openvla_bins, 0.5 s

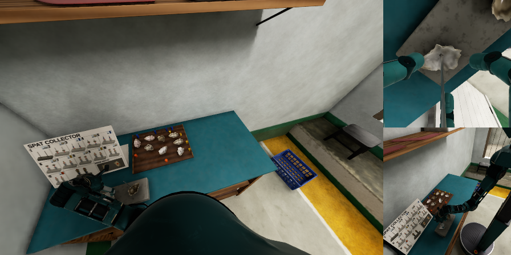R -434 329 632, 4 67 74, 52 62 -59, 61, tips 0 -39 153, 33 19 152, -34 20 152. Base. Camera 826, 0 -64 -77

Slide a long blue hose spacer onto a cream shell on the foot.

128 114 111 128 128 128 107 128 128 128 128 128 128 128 128 128 128 128 128
